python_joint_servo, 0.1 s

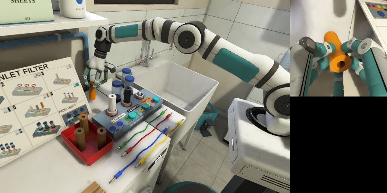R joints 10 69 41 19 69 -41, 816 -48 117, 10 30 -95, 90 39 21, 27, tips 0 -22 146, 20 -8 146, 12 18 146, -13 17 145, -22 -6 146. Torso joints 746. Base. Camera 350 576 599, 23 -79 -57, -92 -36 14
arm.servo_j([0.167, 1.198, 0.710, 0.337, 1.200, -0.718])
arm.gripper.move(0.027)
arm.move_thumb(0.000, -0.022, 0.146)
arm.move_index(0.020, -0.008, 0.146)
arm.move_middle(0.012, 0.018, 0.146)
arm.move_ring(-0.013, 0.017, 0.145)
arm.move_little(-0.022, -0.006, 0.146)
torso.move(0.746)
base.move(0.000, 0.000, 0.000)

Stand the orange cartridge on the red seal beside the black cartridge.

arm.servo_j([0.186, 1.050, 0.861, 0.329, 1.201, -0.707])
arm.gripper.move(0.013)
arm.move_thumb(0.000, 0.005, 0.128)
arm.move_index(-0.015, 0.006, 0.118)
arm.move_middle(-0.009, -0.014, 0.118)
arm.move_ring(0.009, -0.012, 0.118)
arm.move_little(0.014, 0.003, 0.119)
